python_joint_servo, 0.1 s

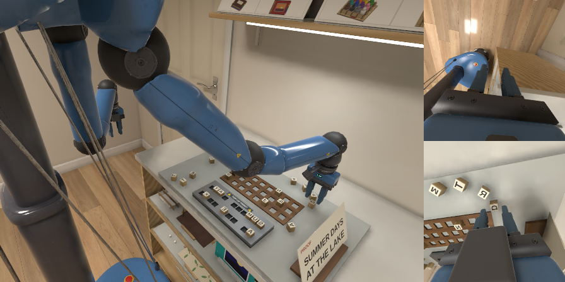R joints 18 37 57 0 -94 -19, 620 -386 907, 0 1 -100, 2 -100 -1, 34. L joints 55 -7 121 0 -113 -145, 249 459 919, 0 0 -100, 100 0 0, 34. Torso joints 752. Base. Camera -104 -613 1502, 59 63 -51, 75 -66 4
right.servo_j([0.308, 0.645, 0.987, 0.007, -1.633, -0.328])
right.gripper.move(0.034)
left.servo_j([0.967, -0.128, 2.106, 0.005, -1.979, -2.533])
left.gripper.move(0.034)
torso.move(0.752)
base.move(0.000, 0.000, 0.000)

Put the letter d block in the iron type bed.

right.servo_j([0.308, 0.644, 0.978, 0.007, -1.622, -0.325])
